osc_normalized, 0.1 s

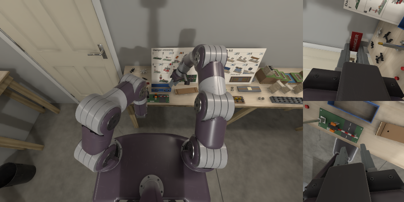R 537 -155 178, 0 25 -97, 51 -83 -21, 33. L 517 60 211, 100 0 -6, -6 -6 -100, 20. Base. Head 0 60. Camera 10 -1 862, 49 0 -87, 0 -100 0

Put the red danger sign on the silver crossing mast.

[0.000, 0.000, 0.000, 0.000, 0.000, 0.000, 0.30, -0.005, -0.007, -0.035, 0.015, -0.022, 0.005, 0.99, 0.000, 0.000, 0.000, 0.000, 0.000]
